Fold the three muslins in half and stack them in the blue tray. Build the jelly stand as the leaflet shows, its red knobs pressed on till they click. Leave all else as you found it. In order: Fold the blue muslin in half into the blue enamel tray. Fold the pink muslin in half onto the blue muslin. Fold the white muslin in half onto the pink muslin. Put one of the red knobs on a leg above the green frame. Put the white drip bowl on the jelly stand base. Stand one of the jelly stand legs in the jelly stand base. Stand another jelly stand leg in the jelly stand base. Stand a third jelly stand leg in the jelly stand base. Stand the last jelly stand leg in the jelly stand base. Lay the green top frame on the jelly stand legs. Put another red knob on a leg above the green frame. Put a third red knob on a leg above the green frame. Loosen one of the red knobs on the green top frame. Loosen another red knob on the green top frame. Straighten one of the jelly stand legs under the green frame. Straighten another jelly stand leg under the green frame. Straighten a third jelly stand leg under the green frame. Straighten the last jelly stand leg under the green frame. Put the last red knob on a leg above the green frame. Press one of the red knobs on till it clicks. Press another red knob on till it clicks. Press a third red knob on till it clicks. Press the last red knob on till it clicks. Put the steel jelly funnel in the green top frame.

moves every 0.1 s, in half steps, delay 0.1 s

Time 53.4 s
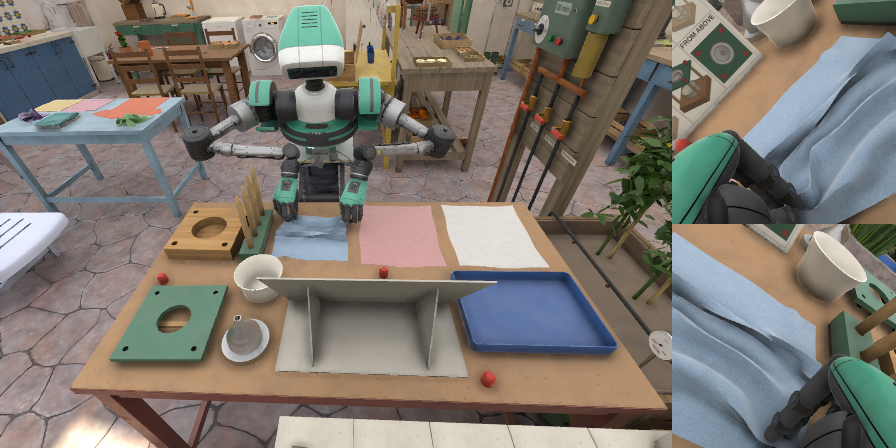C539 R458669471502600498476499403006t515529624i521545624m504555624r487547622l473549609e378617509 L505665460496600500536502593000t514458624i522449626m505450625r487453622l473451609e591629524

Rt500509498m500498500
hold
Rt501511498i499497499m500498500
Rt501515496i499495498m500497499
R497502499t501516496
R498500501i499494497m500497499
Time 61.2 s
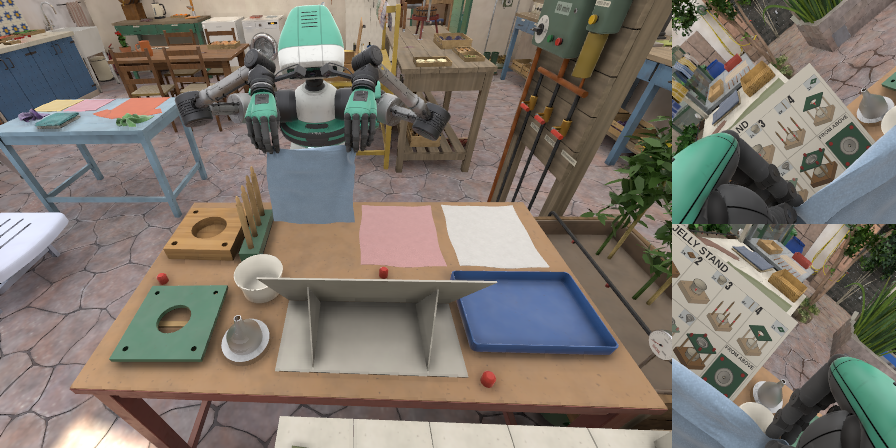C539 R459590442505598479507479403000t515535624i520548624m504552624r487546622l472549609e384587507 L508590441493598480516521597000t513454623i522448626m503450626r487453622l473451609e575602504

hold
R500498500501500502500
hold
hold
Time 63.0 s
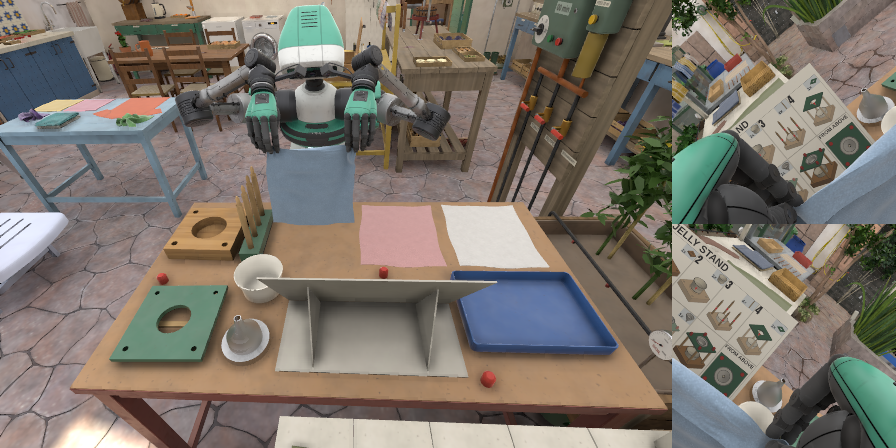C539 R459590442505598480508479402000t515535624i520548624m504552624r487546622l472549609e385586507 L508590441493598480516521597000t513454623i522448626m503450626r487453622l473451609e575602504

B503513500
R503500501 B505523500
B508532500
B510541500
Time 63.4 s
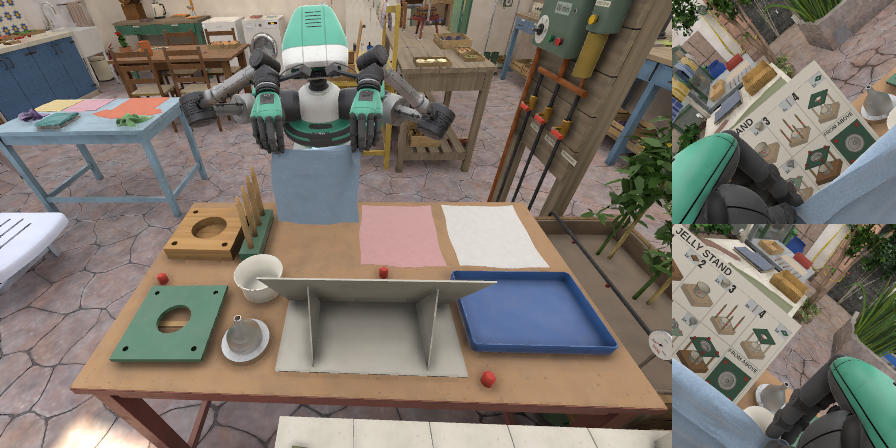C539 R466590440505598480508479402000t515535624i520548624m504552624r487546622l472549609e392587505 L515590439494598480516521597000t513454623i522448626m503450626r487453622l473451609e583602502

B512549500
L504500499 B513556500
B515562500
B516566500
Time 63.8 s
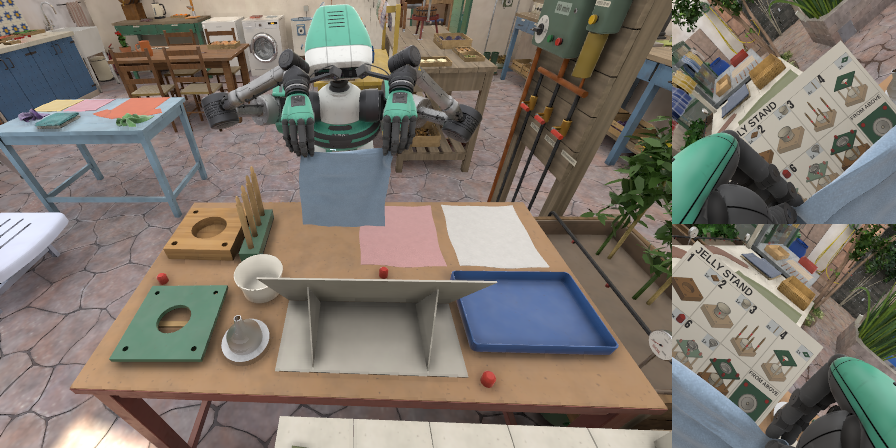C539 R485590435505598480508479402000t515535624i520548624m504552624r487546622l472549609e408587501 L534590434493598480516521597000t513454623i522448626m503450626r487453622l473451609e598602498

B516570500
B517572500
B517573500
B517572500
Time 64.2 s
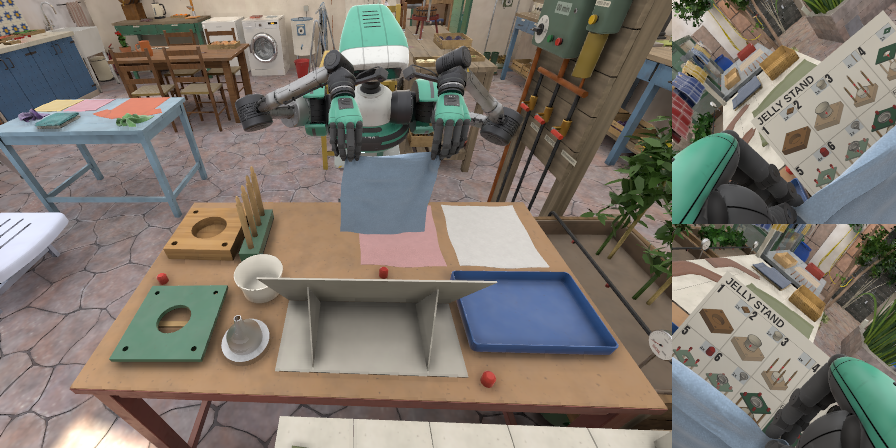C539 R518590427505598480508479402000t515535624i520548624m504552624r487546622l472549609e443587492 L566590426493598480516521597000t513454623i522448626m503450626r487453622l473451609e633602488

B516570500
B516566500
B515562500
B514556500
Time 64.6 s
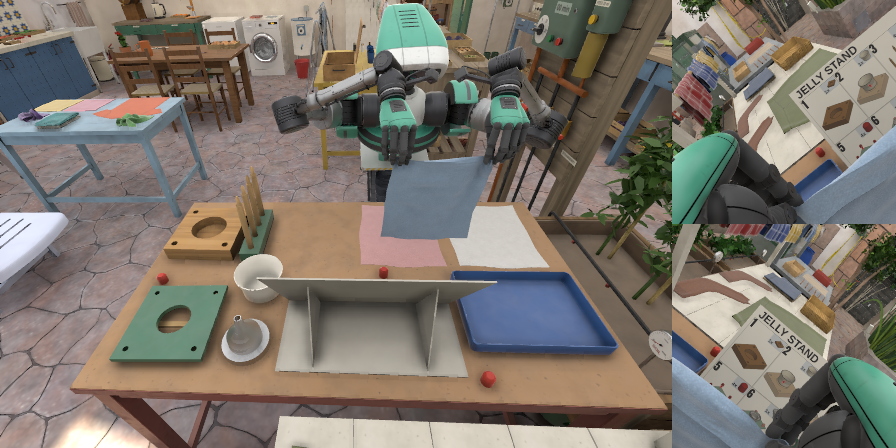C539 R545590420505598480508479402000t515535624i520548624m504552624r487546622l472549609e470586485 L594590419493598480516521597000t513454623i522448626m503450626r487453622l473451609e660602481

B512550500
B510541500
B508533500
B505523500
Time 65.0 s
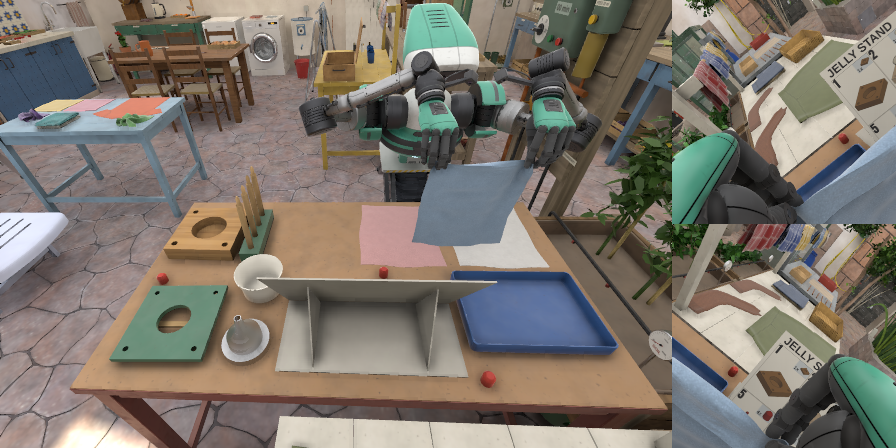C539 R563590415504598480508479402000t515535624i520548624m504552624r487546622l472549609e488586480 L612590414493598480516521597000t513454623i522448626m503450626r487453622l473451609e678602477

L494498502499500498500 B503514500
hold
hold
hold
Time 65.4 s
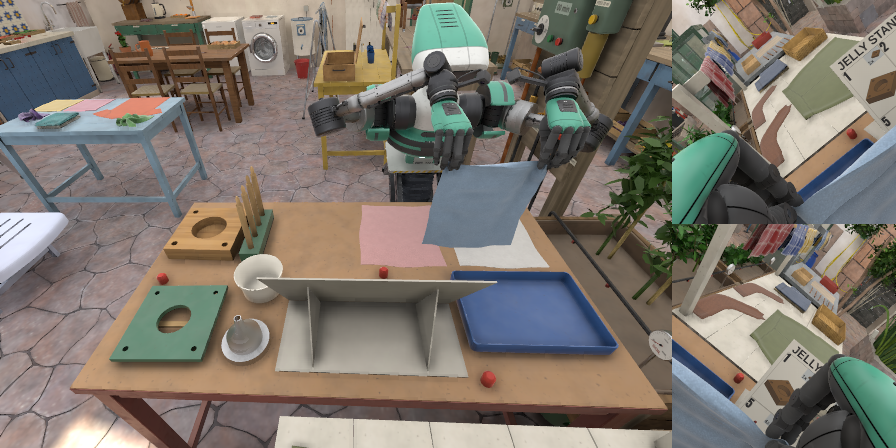C539 R566590415505598480508479402000t515535624i520548624m504552624r487546622l472549609e491586479 L615590413493598480516521597000t513454623i522448626m503450626r487453622l473451609e681602476

L498498501
hold
hold
hold
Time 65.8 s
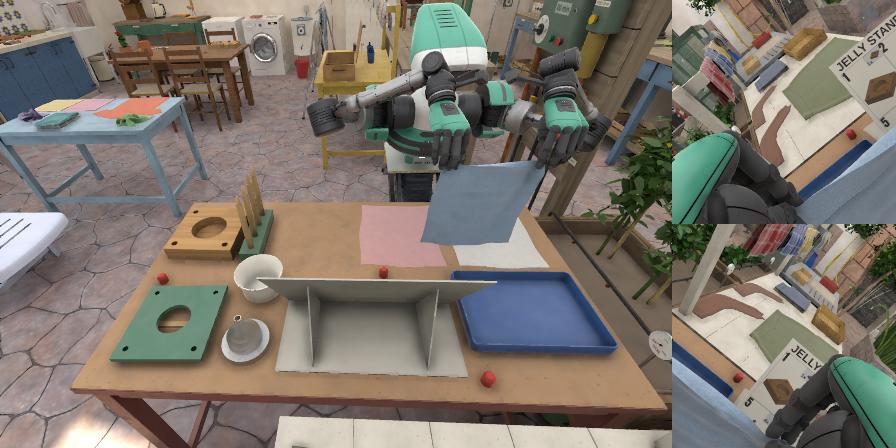C539 R566590415505598480508479402000t515535624i520548624m504552624r487546622l472549609e491587479 L615590413494598480516521597000t513454623i522448626m503450626r487453622l473451609e681602476

hold
hold
hold
hold
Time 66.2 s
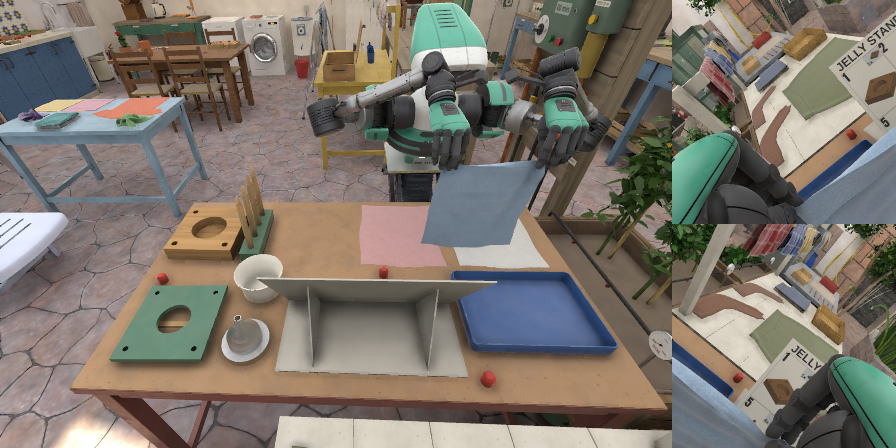C539 R566590415505598480508479402000t515535624i520548624m504552624r487546622l472549609e491587479 L615590413494598480516521597000t513454623i522448626m503450626r487453622l473451609e681602476

hold
hold
hold
hold
hold
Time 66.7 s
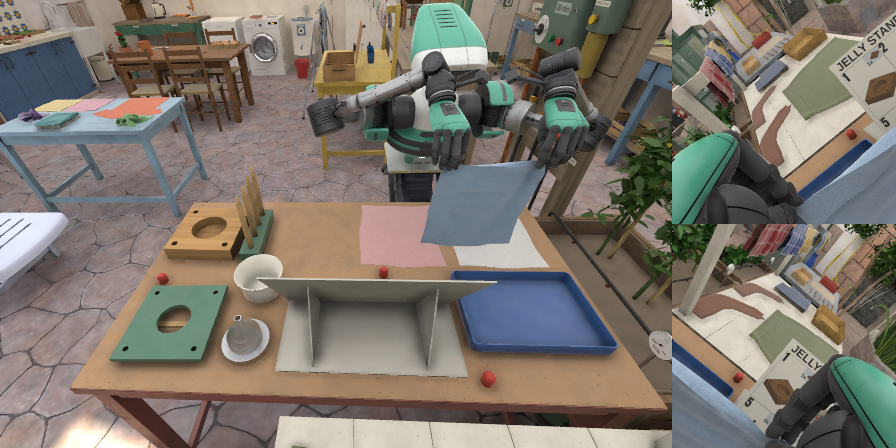C539 R566590415505598480508479402000t515535624i520548624m504552624r487546622l472549609e491587479 L615590413494598480516521597000t513454623i522448626m503450626r487453622l473451609e681602476

hold
R507500495 L509500495
R517500487 L517500487t508460474i495529484m502514492
R527500477499502503500 L527500477t507467481i496525488m502512494
R533502470 L535500469498500501500t506473486i496521490m501510495
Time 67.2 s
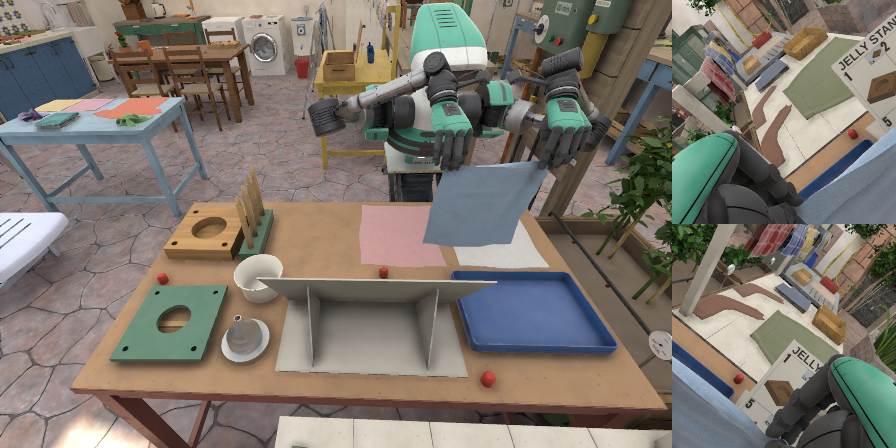C539 R567590413505598480508479402000t515535624i520548624m504552624r487546622l472549609e492586479 L616590412494598480516521597000t513454623i522448626m503450626r487453622l473451609e682602476

R541506467499502503500 L541502463t505477490i497518492m502508496
R544508464497502503500 L545502461t505479491i497517493
R542510465 L543504462498500501500t504482492i497516493
R538512466496502501500 L542506465t504484493m502508496
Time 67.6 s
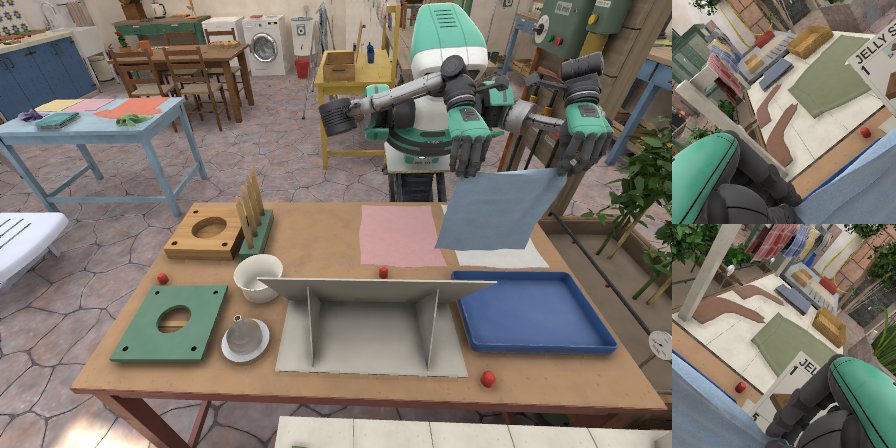C539 R576591406502598479507479403000t514535624i520548624m504552624r487546622l472549609e503585474 L625590404493598479516521596000t512454623i521448626m503449626r487453622l473451609e684603478

R535514467496504501500 L536508467497500499500i499515494m501508496
R531516469497504503500 L533506470t504485494
R526516473 L528508472i498513495
R523518476497502503500 L525510475496498501500t504485495
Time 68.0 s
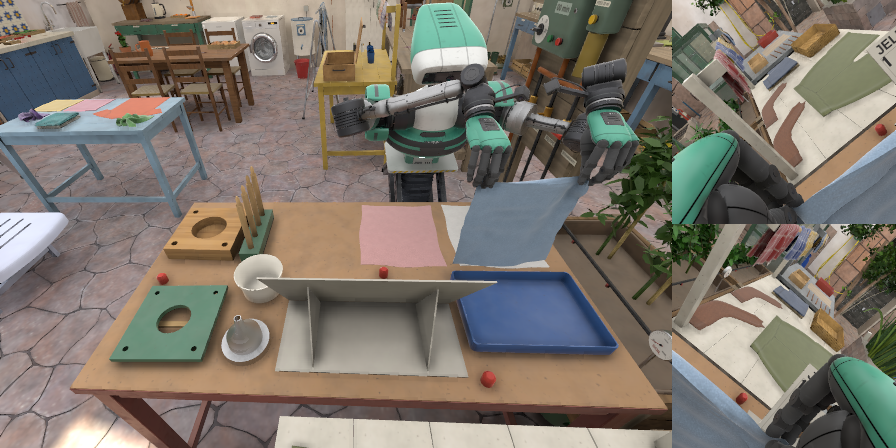C539 R582594400500597478505478403000t514535624i520548624m504551624r487546622l472549609e510584471 L631592398493597479516522596000t513455624i523448626m503449627r487453622l473451609e685604478

R518520480 L519512478t504486495m502508497
R514522482497504503500 L516512481
R507522484 L509514484
R504526488499502503500 L504516488498500501500
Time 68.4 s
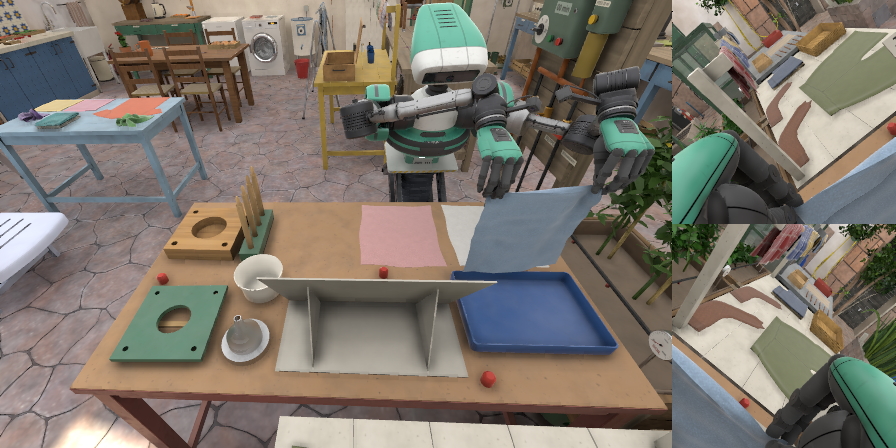C539 R587599395498597476504476403000t514535624i520548624m504551624r487546622l472549609e516586470 L635595392493597477515524596000t512455624i522448626m504448627r487453622l473451609e685606479

R500532489497502503500 L502524489497502503500m500508496
R499538492 L501534491
R500540494497500503500 L502540493499500503500
R498538494 L500540496499500503500
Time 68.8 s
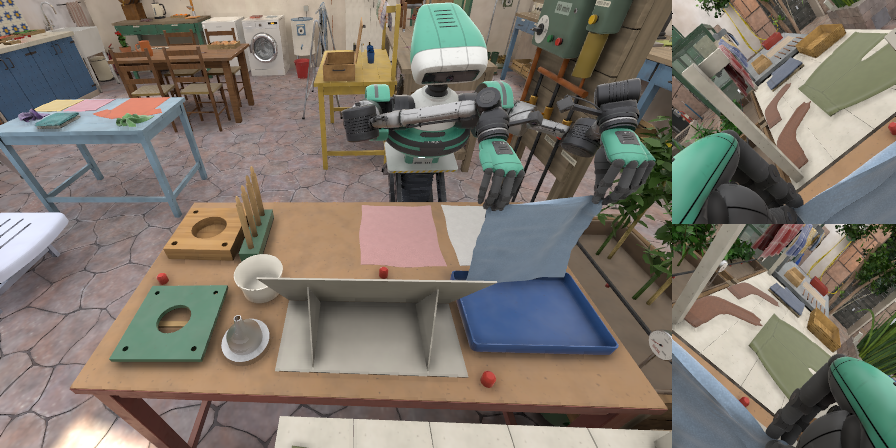C539 R587605392496597475503475403000t514535624i520548624m504551624r487546622l472549609e515589469 L636600390491597476516525596000t512455624i522448626m503448627r487453622l473451609e687610480

R499532498499500503500 L501532497
R500522500 L502522499499502503500e510508509
R500510500 L503510501e509500507
hold
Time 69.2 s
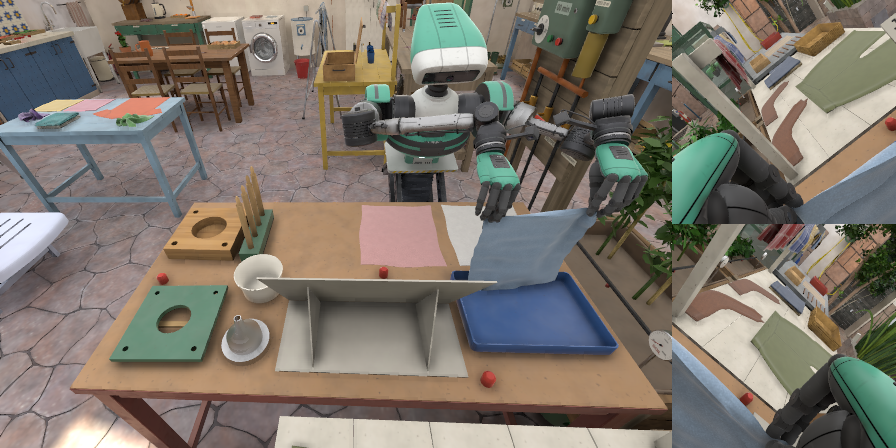C539 R587611392494596474503474403000t514535624i520548624m504551624r487546622l472549609e515591468 L636606389489596475515526595000t512455624i522448626m503448627r487453622l473451609e689612482

hold
hold
hold
hold
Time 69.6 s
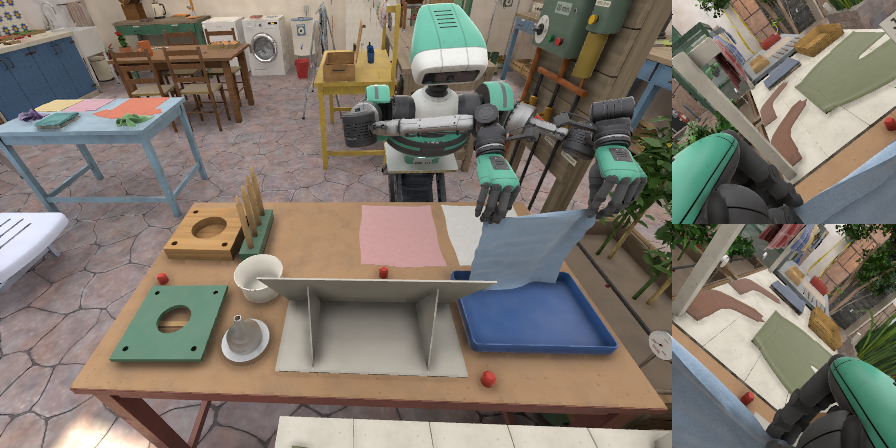C539 R587611392494596474503474403000t514535624i520548624m504551624r487546622l472549609e515591468 L636607389489596475516526595000t512455624i522448626m503448627r487453622l473451609e689612482

hold
hold
hold
hold
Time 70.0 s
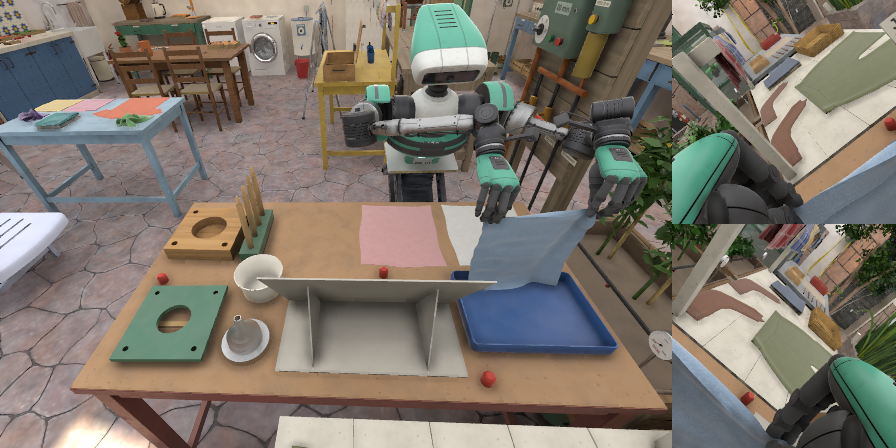C539 R587611392494596474503474403000t514535624i520548624m504551624r487546622l472549609e515591468 L636607389489596475516526595000t512455624i522448626m503448627r487453622l473451609e689612482

hold
hold
hold
hold
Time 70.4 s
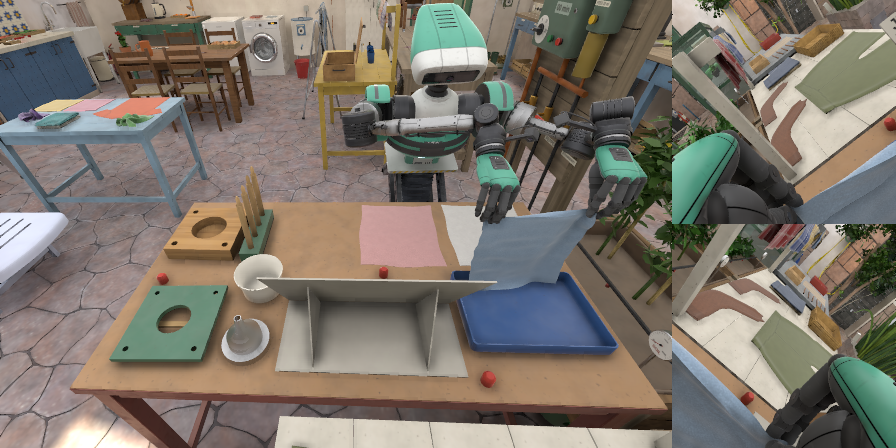C539 R587611392494596474503474403000t514535624i520548624m504551624r487546622l472549609e515591468 L636607389489596475516526595000t512455624i522448626m503448627r487453622l473451609e689612482

hold
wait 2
R499502498 L501502497
R499508492498500501500 L501506491498500501500
R499514485496500501500 L501512485
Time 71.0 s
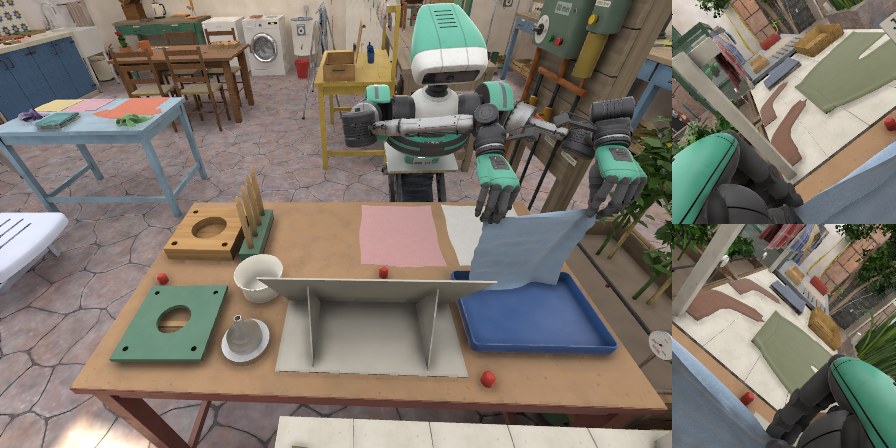C539 R587611391494596474503474403000t514535624i520548624m504551624r487546622l472549609e515591468 L636607389489596475516526595000t512455624i522448626m503448627r487453622l473451609e689612482

R498518479 L500518478496500501500
R499522475496500500500 L499522475496500500500
R497524471494500500500 L500524472494500500500
R497526471 L500526472
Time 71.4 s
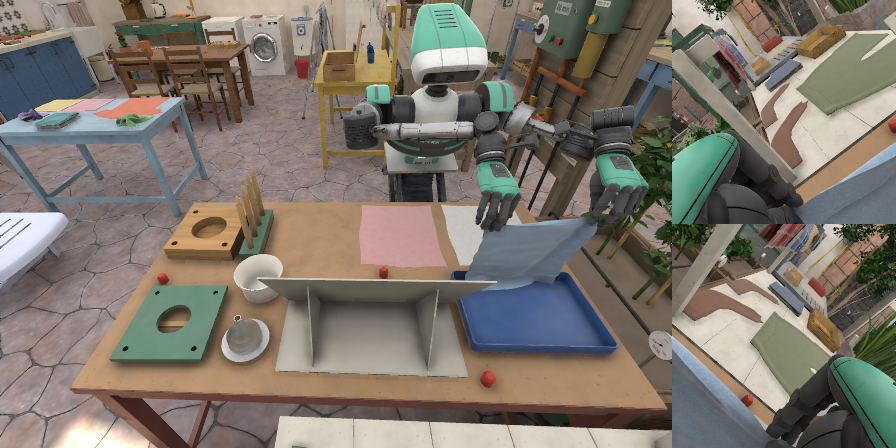C539 R587616387494596471503471404000t514535624i520548624m504551624r487546622l472549609e516593468 L635611384489596473515529595000t512455624i522448626m503448627r487453622l473451609e687614481

R497528471496500500500 L502528471496500501500
R497530471496500500500 L502528471496500500500
R497528471 L499528470496500500500
R497528471496500500500 L500528472496500500500
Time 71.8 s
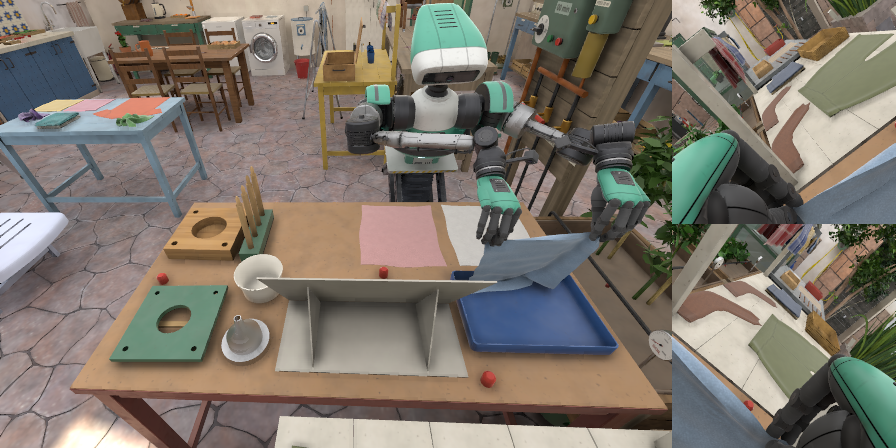C539 R587621381494595469503469405000t514535624i520548624m504551624r487546622l472549609e518596467 L635616378488595470515531594000t512455624i522448626m503448627r487453622l473451609e685617480

R498528473 L502526471
R498530473496500500500 L500528472496498501500
R497530471496500501500 L500528472496498501500
R497530471494500502500 L500530472496500500500
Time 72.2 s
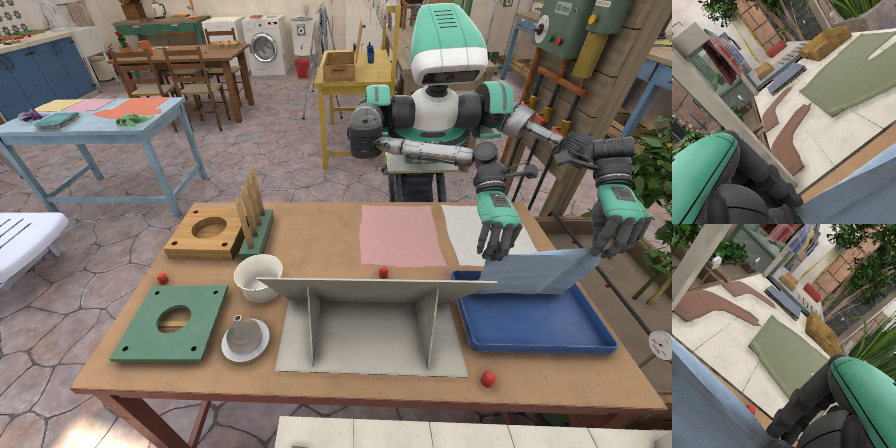C539 R586627375495594467503467406000t514535624i520548624m504551624r487546622l472549609e520599466 L635622372488594468515533593000t512455624i522448626m503448627r487453622l473451609e683619478

R497528471 L500528472496500500500
R498528473496500500500 L500528472496500500500
R496530474 L502526471
R496528472496500500500 L500528472496500501500
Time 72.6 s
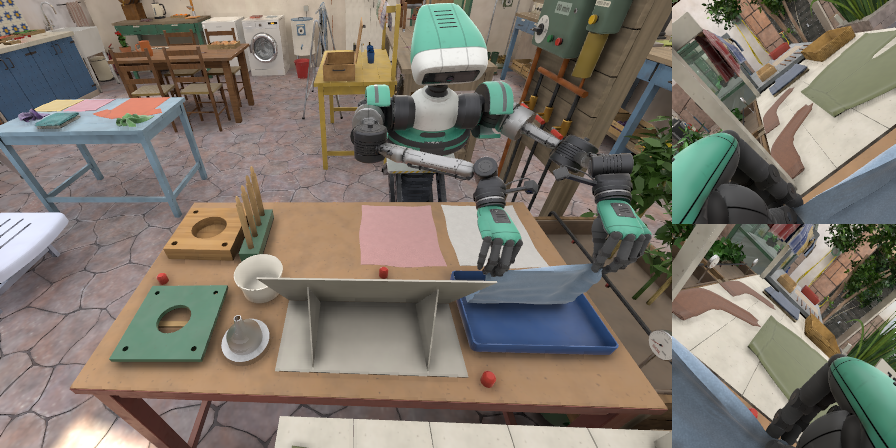C539 R586633369494593464503464407000t514535624i520548624m504551624r487546622l472549609e524602466 L635628366488593466515536592000t512455624i522448626m503448627r487453622l473451609e680621477

R497528471 L500528472496500501500
R497528471496500501500 L503528473496500500500
R497530471496500501500 L502526471
R498530473496500500500 L502528471
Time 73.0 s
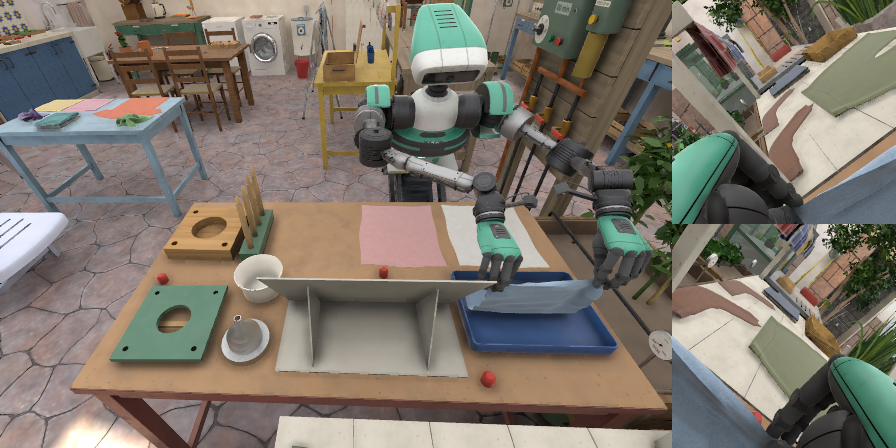C539 R586638363494593462503463407000t514535624i520548624m504551624r487546622l472549609e528605465 L635634361487592464515538591000t512455624i522448626m503448627r487453622l473451609e676623475

R496530472 L500528472496500501500
R496528472496500500500 L502528471
R496526472 L503526473496500500500
R497526475 L501522476
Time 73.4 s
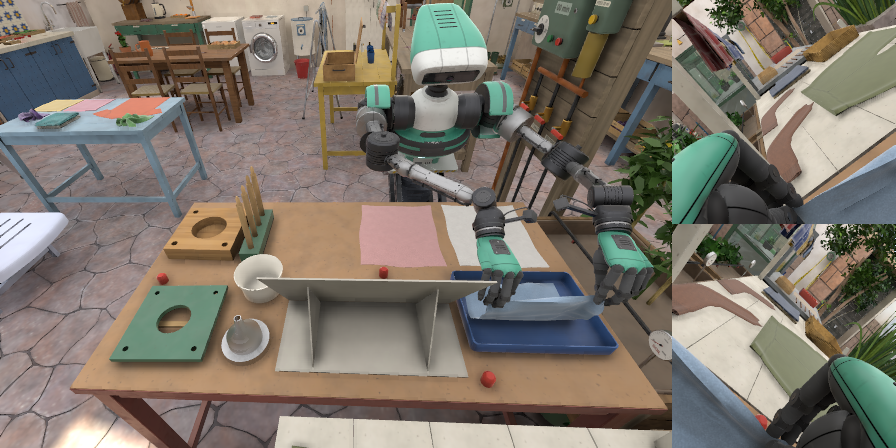C539 R586644358495592461503461408000t514535624i520548624m504551624r487546622l472549609e532608465 L634639356487592463515539591000t512455624i522448626m503448627r487453622l473451609e673624473

R498522477498500501500 L502520478
R497516482 L502516482498498501500
R496512489496500501500 L502510489
R496506495 L502504495
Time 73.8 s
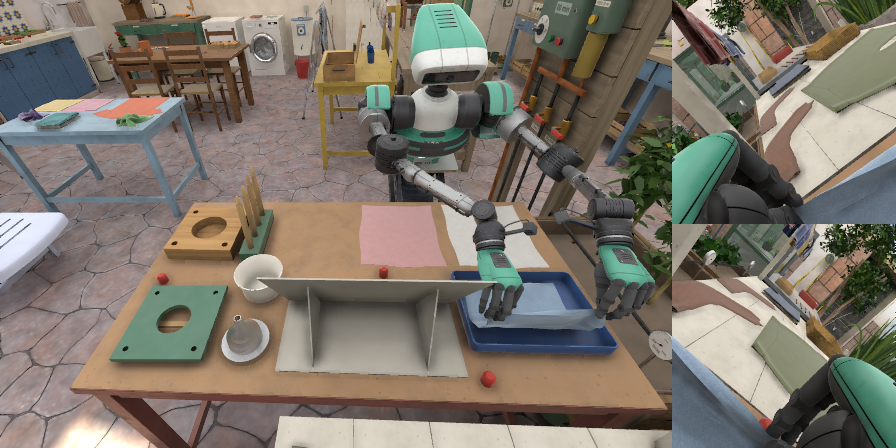C539 R586649353495591460503460408000t514535624i520548624m504551624r487546622l472549609e540611466 L634644351487591462514540591000t512456624i522448626m503448627r487453622l473451609e668625471

hold
R497498499500500500500
hold
hold
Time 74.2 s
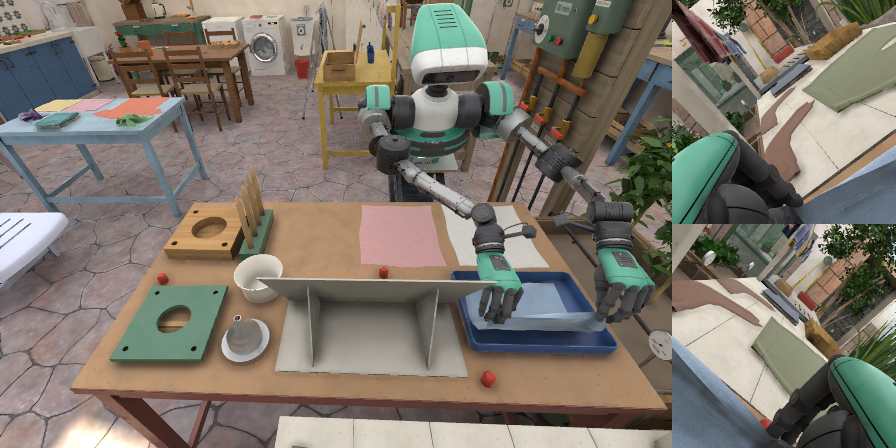C539 R586649353495591459503459409000t514535624i520548624m504551624r487546622l472549609e540611466 L634645350487591461514540590000t512456624i522448626m503448627r487453622l473451609e668625471

R497500503 L502498506
R497500508503500501500 L502498512502500499500
R497500514505500502500 L502498521504502500500e521496509
R497500520507502502500 L502500527506502500500
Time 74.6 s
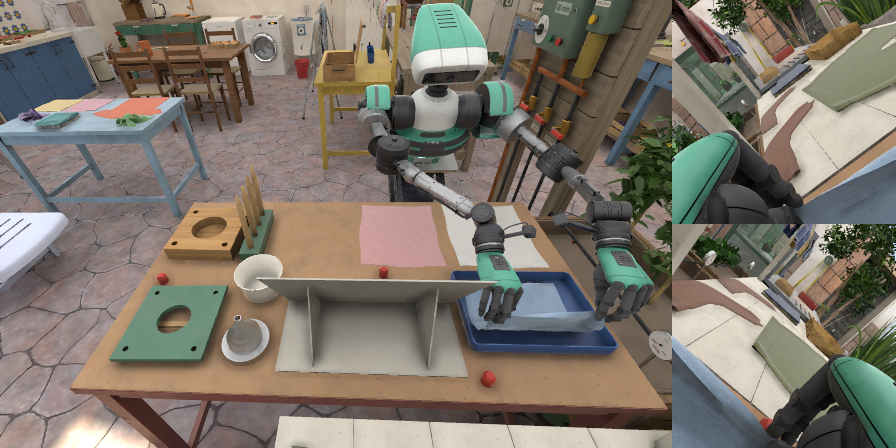C539 R586649354494592460503460408000t514535624i520548624m504551624r487546622l472549609e538611466 L634645351487592462514540591000t512456624i522448626m503448627r487453622l473451609e670625472

R499502524507502502500 L502502533509500501500
R499504526510502503500 L501506536509500501500
R497504527510500503500 L502508538511500500500
R498506529510500503500 L501510536511500500500
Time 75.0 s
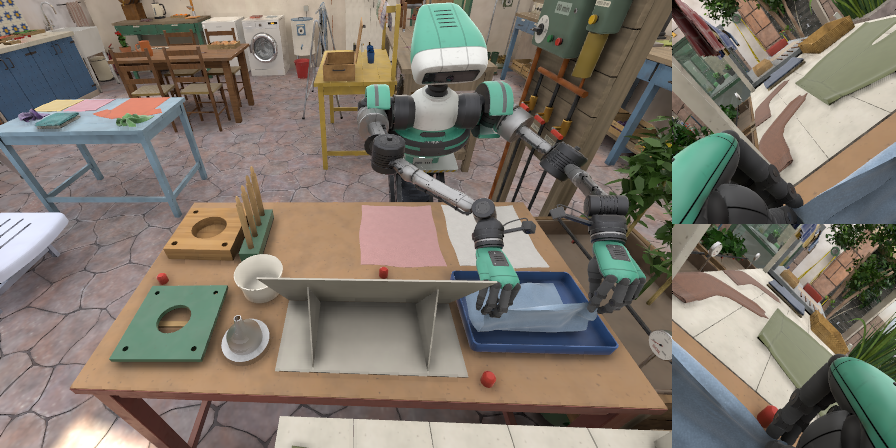C539 R586650359493594465503465406000t514535624i520548624m504551624r487546622l472549609e534610465 L634646358487593467515535593000t512455624i522448626m503448627r487453622l473451609e675626475

R497510527510500503500 L501510536511502500500
R499514524511500502500 L502516533511502500500
R500518523511502502500 L504520533511502502500
R500520523510502503500 L504522533511500502500
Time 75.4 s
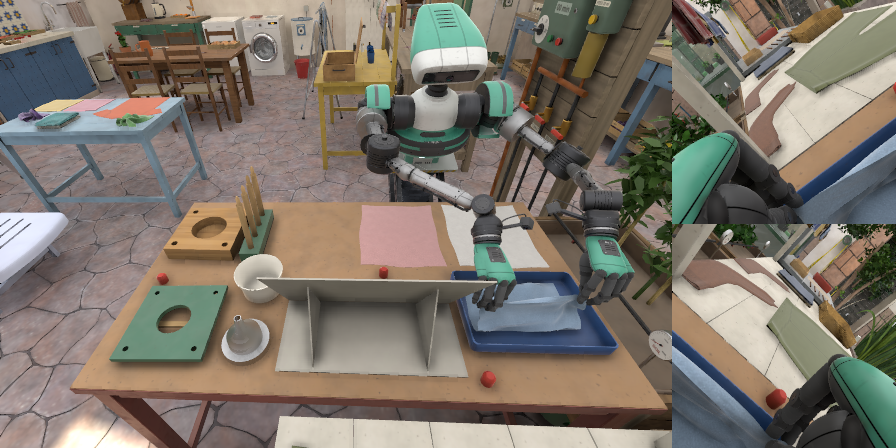C539 R586652364492596472503472404000t514535624i520548624m504551624r487546622l472549609e532610465 L634649365486596474515528595000t512455624i522448626m503448627r487453622l473451609e679627478

R500520523510500503500 L504524533511500500500
R498520522511500502500 L501524532511500500500
R498520522512500504500 L503524529511500500500
R499520520512500504500 L502526527513500499500
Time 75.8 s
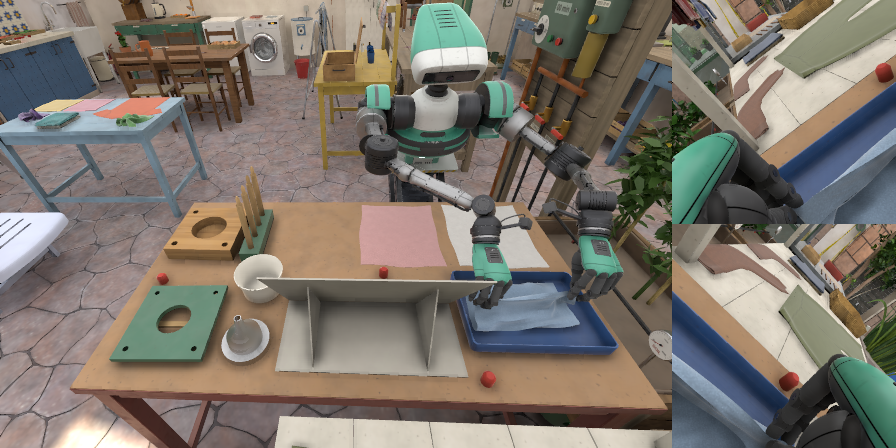C539 R586656368490597478503478403000t514535624i520548624m504551624r487546622l472549609e531610465 L635653371486597480515522596000t512455624i522448626m503448627r487453622l473451609e681628480

R501520519511500502500 L504526526513500499500
R501522519511500502500 L504528526513500501500
R501522519511500502500 L504528526513500501500
R500522517510500503500 L503528525513502499500
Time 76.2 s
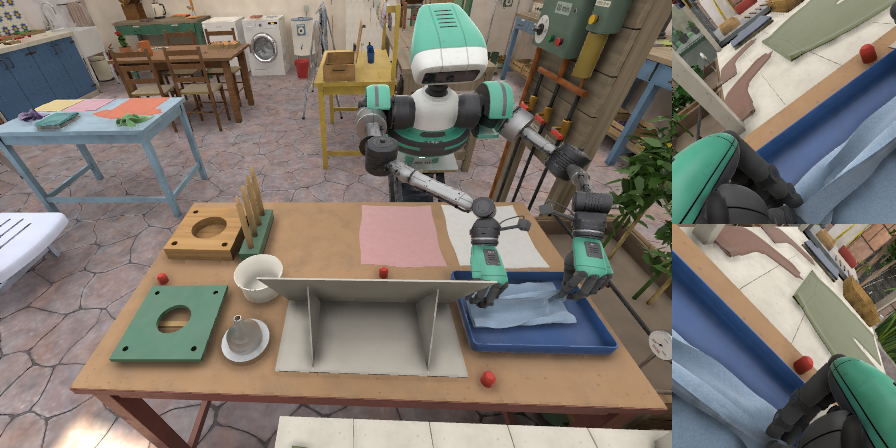C539 R586661373488598487504487401000t514535624i520548624m504551624r487546622l472549609e531612465 L635660377486598489515513598000t512455624i522448626m503448627r487453622l473451609e683630482

R498520516510500503500 L502526523511502500500
R498518516508500503500 L502524521508500499500
R498514511507500502500 L502518516506500500500
R498510507 L502512512504500500500
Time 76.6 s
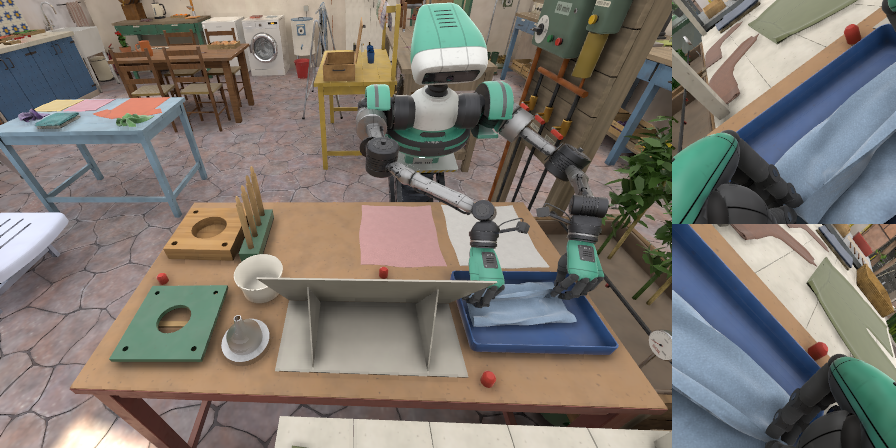C539 R586665376486599493504493400000t514535624i520548624m504551624r487546622l472549609e532613466 L635665381486599495516507599000t512455624i522448626m503448627r487453622l473451609e684632483

hold
hold
hold
R497494497 L502492495
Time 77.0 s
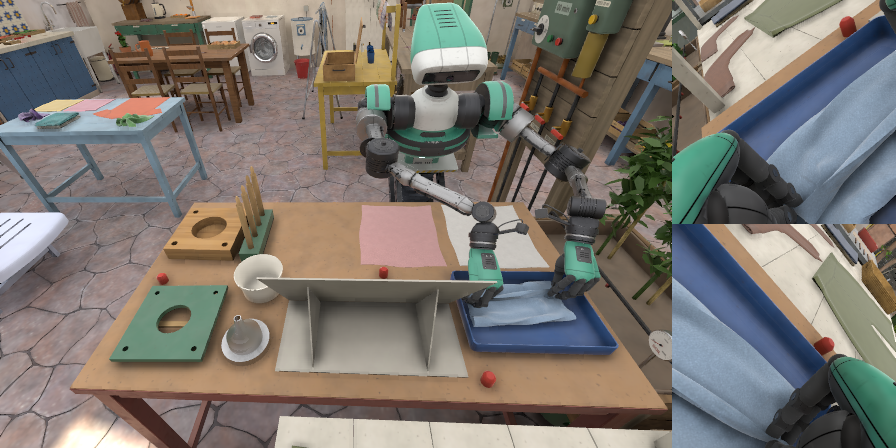C539 R587666377487599494504494400000t514535624i520548624m504551624r487546622l472549609e532613466 L635666382485599497516506599000t512455624i522448626m503448627r487453622l473451609e684632484

R498488494498502501500 L503486490497500499500
R498480490496500500500 L502474482
R498474488495500498500 L502466478496500500500
R497466486493500498500 L501456476494500500500
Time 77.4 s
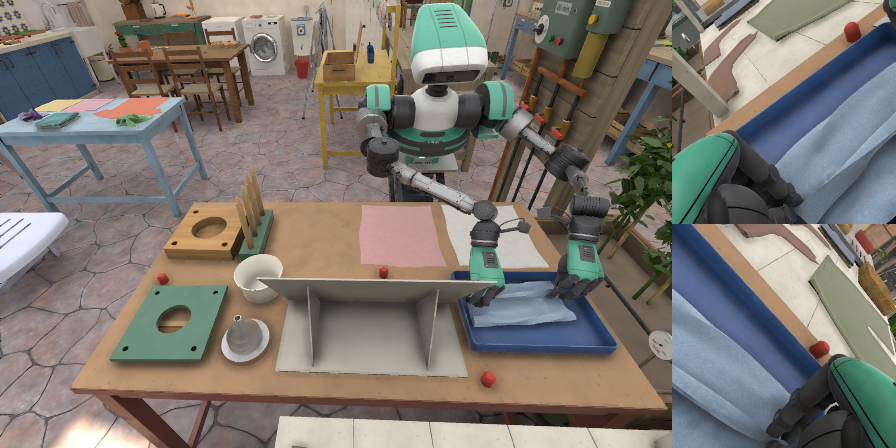C539 R587663376487599492504492400000t514535624i520548625m504551624r487546622l472549609e532612465 L635662379486599495516507598000t512455624i522448626m503448627r487453622l473451609e682630481

R496460489493500498500 L500452478491500499500e496478489
R497456493493500498500e489490500 L501448487491498499500
R497452497492500497500 L502444493493498498500
R499454503492500497500 L502444499495500498500
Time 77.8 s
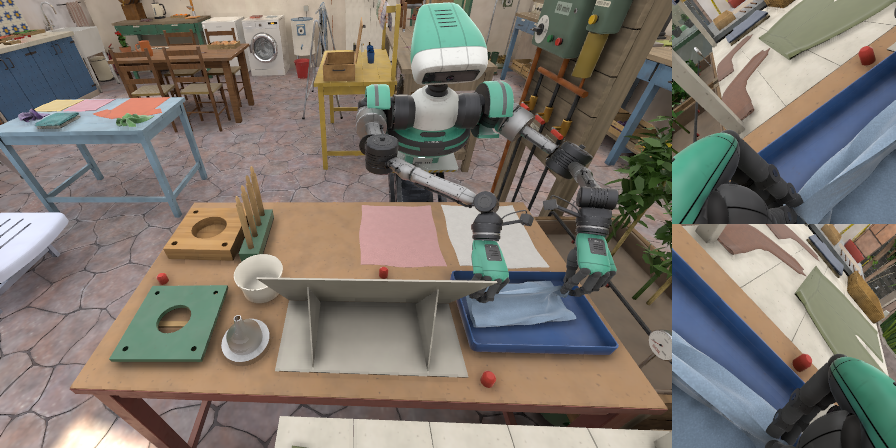C539 R586655374488599487503488401000t514535624i520548624m504551624r487546622l472549609e530610465 L635653376486598490515512598000t512455624i522448626m503448627r487453622l473451609e682627480

R498448507 L502440499493500498500
R498448511495500498500 L501442502493500498500
R499446515495500498500 L501440502495500498500
R498448516494500496500 L501442502495500498500
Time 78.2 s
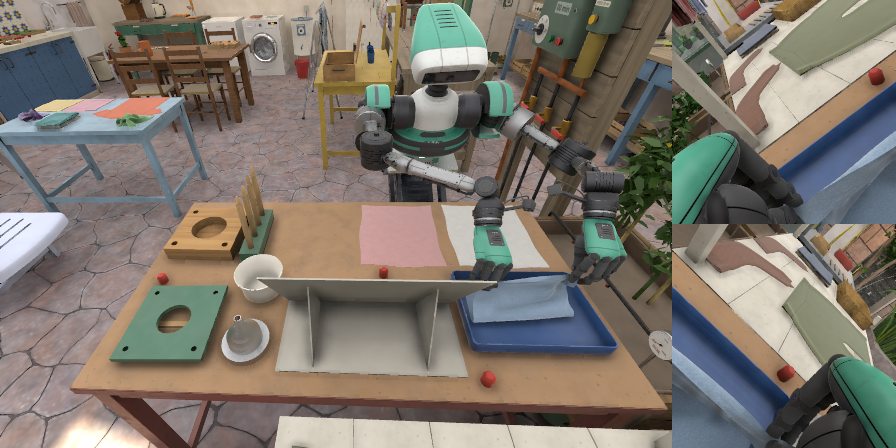C539 R586647375490598484503484401000t514535624i520548624m504551624r487546622l472549609e527606465 L635643376487598486516516597000t512455624i522448626m503448627r487453622l473451609e682624479

R498446516494498496500 L501442502495500498500
R498446516 L501444504495498498500
R500446517497500499500 L500444506
R499448520497500499500 L501444513497500499500
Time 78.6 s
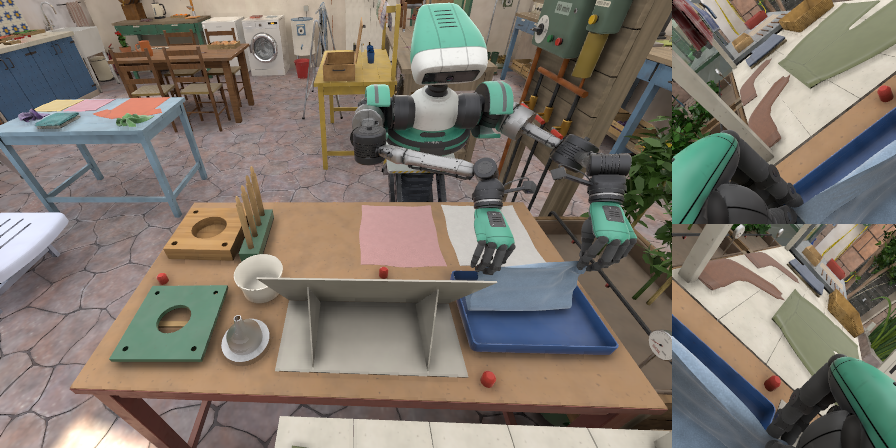C539 R586635379492598480503481402000t514535624i520548625m504551624r487546622l472549609e522601466 L635631376489598482515519597000t512455624i522448626m503448627r487453622l473451609e682620478

R500448522497500499500 L501446519497500499500
R499446524497500499500 L503446525497500499500e516476509
R499446526 L503448529497500499500e516478509
R499446526497500499500 L501448532
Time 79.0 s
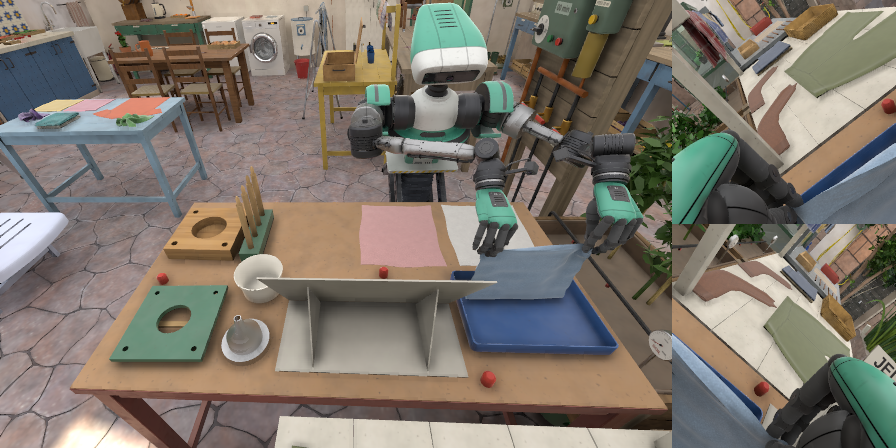C539 R586626383493597479503479402000t514535624i520548625m504551624r487546622l472549609e520598466 L635621380489598481515521597000t512455624i522448626m503448627r487453622l473451609e684617478

R499450526 L500450532498500501500
R499448526 L501448530
R500450528 L501448530497500499500
R500450528 L501450530
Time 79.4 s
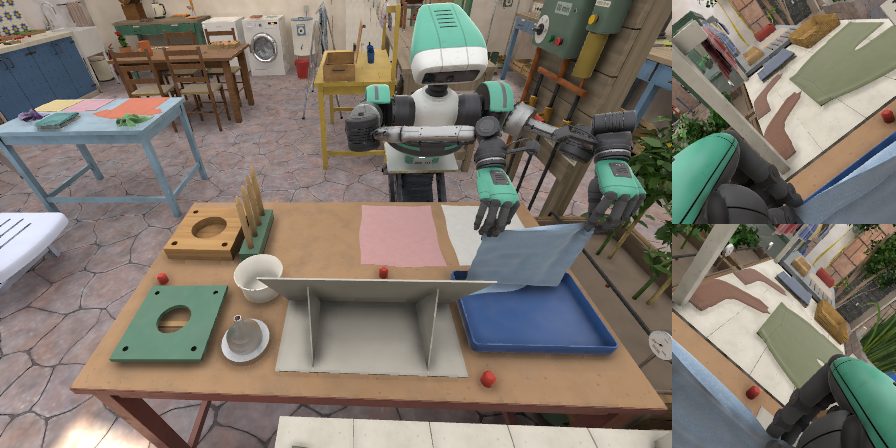C539 R587615389494597478503478403000t514535624i520548624m504551624r487546622l472549609e517592468 L635610386490597479515523596000t512455624i522448626m503448627r487453622l473451609e687613480

R500452528 L501450530
R499454526 L501456525
R500462523 L500462523
R500472517 L501472519
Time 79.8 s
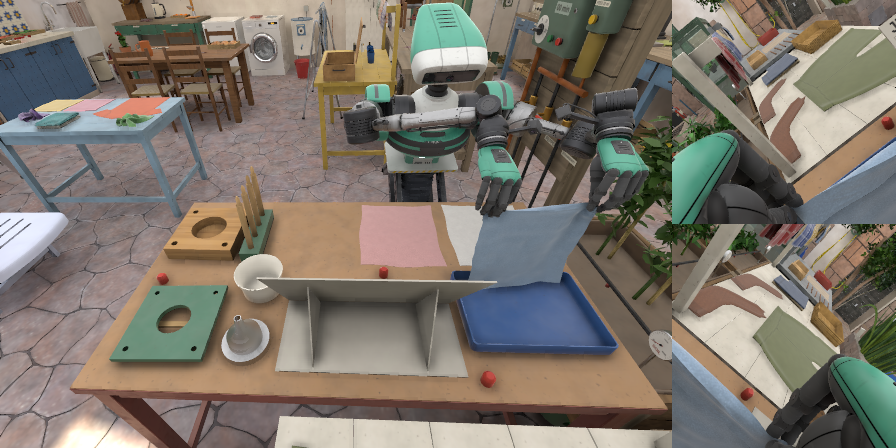C539 R587606394493597478503478403000t514535624i520548624m504551624r487546622l472549609e516588469 L635602392490597478515523596000t512455624i522448626m503448627r487453622l473451609e687610480

R500480511499500498500 L501478513
R500490506 L500488506
R499496503
hold
